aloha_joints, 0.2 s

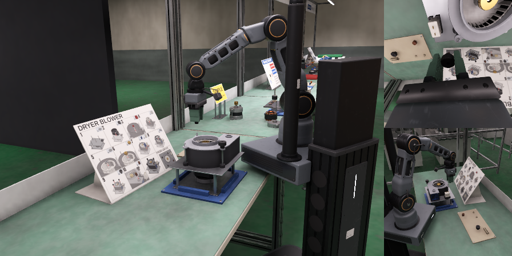R joints -64 14 108 0 58 -150, 243 372 235, 1 0 -100, -56 83 -1, 26. Torso joints 529. Base. Camera -865 1072 550, 82 -50 -26, -53 -85 -3
[-1.117, 0.236, 1.886, -0.009, 1.016, -2.614, 0.28, 0.529, 0.000, 0.000, 0.000]

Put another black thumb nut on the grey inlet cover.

[-1.177, 0.250, 1.872, -0.008, 1.016, -2.764, 0.00, 0.529, 0.000, 0.000, 0.000]
